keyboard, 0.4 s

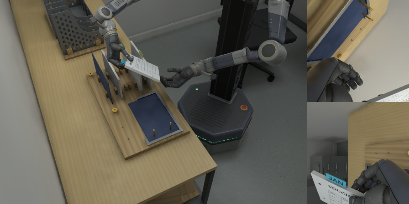R -124 767 886, 82 9 -57, -45 72 -54, 4, tips 16 37 124, 22 56 125, 5 55 125, -12 54 122, -28 53 109. L 30 899 941, -73 -64 -24, 49 -74 46, 30, tips 15 -24 124, 21 -69 125, 4 -70 126, -12 -71 122, -28 -73 109. Base. Camera 1843, -3 75 66, 100 3 0

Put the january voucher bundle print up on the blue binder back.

R> x4 thumb -1 0 0 middle 0 1 0 L> a3 r4 x1
